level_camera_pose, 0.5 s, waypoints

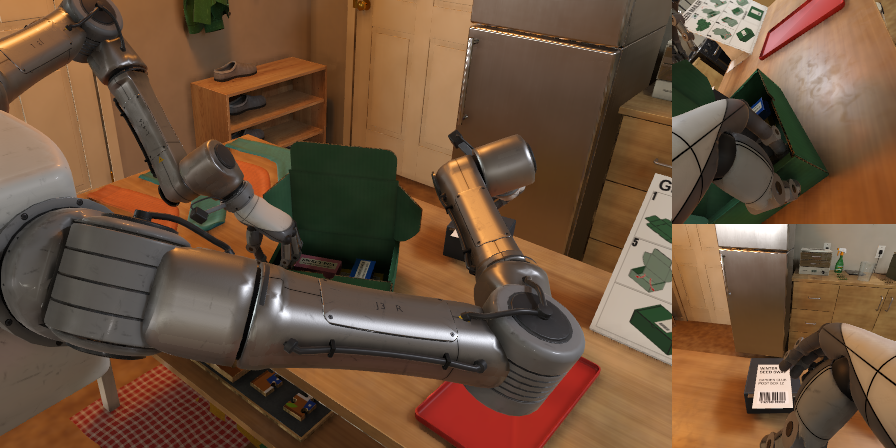R 266 507 962, -30 84 45, 75 -8 66, 75, tips 11 5 134, 25 96 136, 6 97 135, -11 97 131. L -101 645 939, 2 99 14, -98 0 18, 10, tips 16 -35 134, 25 -62 136, 7 -62 136, -11 -65 131. Base. Camera 700, 1 50 86, 100 -3 0
R566627490470584545575492566075t500500500i500500500m500500500r500500500 L475661485502599514402500518010t500500500i500500500m500500500r500500500 B500500500

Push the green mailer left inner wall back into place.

R566627490470584545574491566075t500499500 L473661491504599513405499530000t502475491i498517494m499509496r500512500
